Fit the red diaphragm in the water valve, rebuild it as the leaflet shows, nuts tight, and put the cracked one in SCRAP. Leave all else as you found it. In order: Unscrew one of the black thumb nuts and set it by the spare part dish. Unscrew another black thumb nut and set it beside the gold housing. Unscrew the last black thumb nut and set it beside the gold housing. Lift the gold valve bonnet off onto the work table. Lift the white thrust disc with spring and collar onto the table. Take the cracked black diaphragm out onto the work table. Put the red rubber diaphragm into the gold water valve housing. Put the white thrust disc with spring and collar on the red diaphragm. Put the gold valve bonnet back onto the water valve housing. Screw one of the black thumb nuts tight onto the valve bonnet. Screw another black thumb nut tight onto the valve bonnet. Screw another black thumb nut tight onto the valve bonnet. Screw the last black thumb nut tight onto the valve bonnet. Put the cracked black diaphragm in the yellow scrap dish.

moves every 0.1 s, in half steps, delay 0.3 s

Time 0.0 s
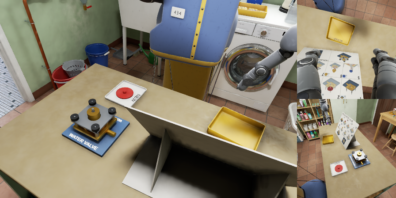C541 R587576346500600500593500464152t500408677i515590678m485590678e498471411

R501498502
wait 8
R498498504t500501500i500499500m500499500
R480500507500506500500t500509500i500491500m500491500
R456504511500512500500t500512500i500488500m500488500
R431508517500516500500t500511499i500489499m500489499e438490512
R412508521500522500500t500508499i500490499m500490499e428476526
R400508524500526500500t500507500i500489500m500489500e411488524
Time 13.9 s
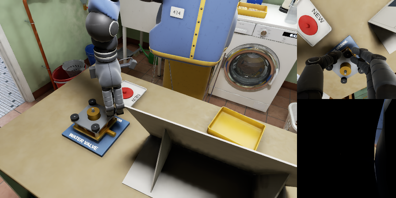C541 R475612369500600500533500406024t500476676i515523678m485522678e402497444

R502500503500492500500t500506499i500495499m500495499
R501498502500460500500t500510497i500492498m500491498
R501498502500424500500t500510496i500492497m500491497e505488504
R503498500500408500500t500510496m500490497
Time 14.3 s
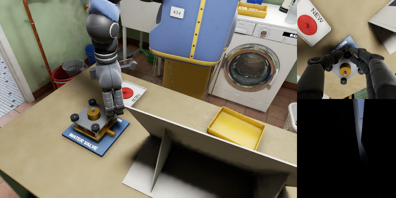C541 R475612369500600500534500406018t500480677i515519678m485521678e403494444

R503498500500404500500e508484504
R503498500500404500500i500497499
R504498502500408500500e497502500
R504498502500410500500
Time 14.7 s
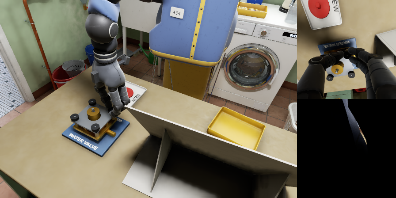C541 R474612369500600500578500438012t500482676i515513676m485519678e405492445

R506498501500408500500
R506498501500406500500e508486501
R506498501500404500500
R507498503502404499500e510484503
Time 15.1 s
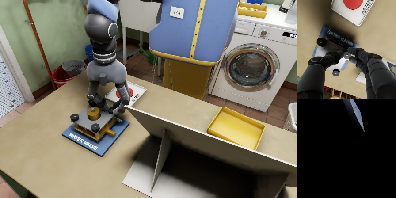C541 R474612369500600500600500502012t500481676i515513676m485519677e405490445

R507500503502406499500i500499500m500493498
R507500503500406500500e511484502
R507500503499404498500i500501500m500494498
R508498504502402499500t500512495e511484502
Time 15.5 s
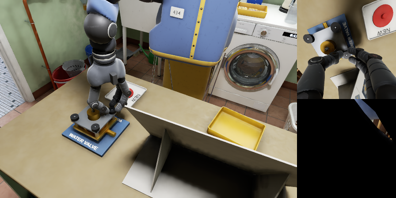C541 R474612369500600500574500567012t500480677i515512676m485517677e408485446

R508500504502404499500e514482500
R509500506500404500500e514482500
R507500507500402500500e514482500
R507500507502404499500e514484500
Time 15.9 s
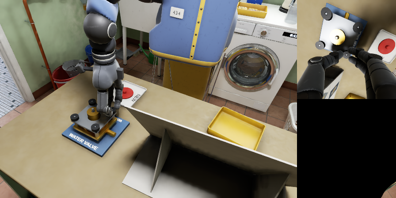C541 R474612368500600500512500599013t500480676i515513676m485517677e411481447

R507500507502402499500i500499500e516484498
R506500508502400499500e517482500
R506500508500400500500t500512496i500498500e519482499
R506502508500400500500t500509497i500500501m500497499e519482499
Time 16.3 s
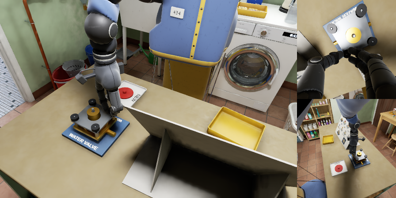C541 R475612368500600500443500582012t500480676i515513676m485517677e415476447

R503502508502400499500t500504499i500502501m500500499e519482499
R503502508503402500500e520484498
R503502508500400500500e522482499
R500502507500400500500e522482499
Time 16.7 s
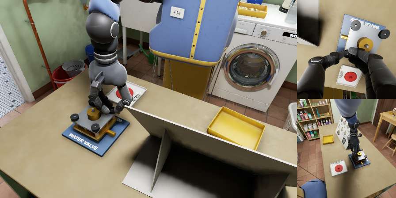C541 R475612368500600500402500521012t500482676i515515677m485517677e420470447

R500500507500402500500i500498500m500497500
R501502504503420500500
R500502503503460500500
R501502502500488500500i500496499
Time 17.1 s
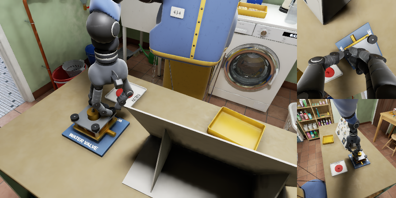C541 R475612369500600500414500448014t500482676i515517677m485518677e425465448

hold
hold
R502500503t500502500i500498500m500499500
R502498503t500501500i500499500m500499500e487516495
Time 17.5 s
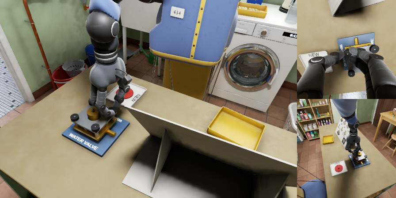C541 R475612369500600500432500427013t500482676i515517678m485518677e428463448

R501494502t500499500i500501500m500501500e478522496
R501492502500508500500t500497500i500503500m500503500e469530498
R503490500500544500500t500496500i500504500m500504500e449550494
R503488500500580500500e453552492
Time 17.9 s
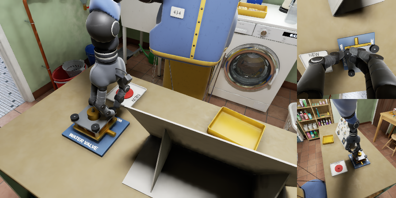C541 R475612369500600500432500427014t500482676i515518678m485518678e426464448

R502492499501596502500t500497500i500503500e469536495
R504494499501600502500t500498500m500502500e481528494
R506496501500598500500t500498500
R504496502500596500500i500501500
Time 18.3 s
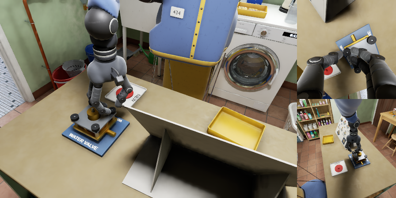C541 R475610369500600500409500459021t500478676i515521678m485522678e418471448

R500498503501596502500e483524493
R500498500500596500500
R503498500500596500500e484524494
R503498500500596500500
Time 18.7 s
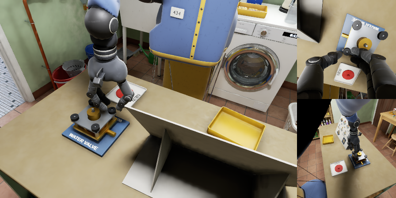C541 R475609369500600500405500532025t500476676i515523678m485523678e413477448

R503498500501596502500
R501498502501594502500e487524495
R501498502500596500500
R504498502498594501500e486522498
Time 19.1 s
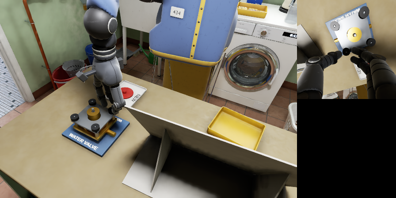C541 R475610369501600500450500586025t500476676i515523678m485523678e410482447

R501498502501594502500
R503496500501590502500e489520495
R501498502500588500500e497506500
R502498503500592500500
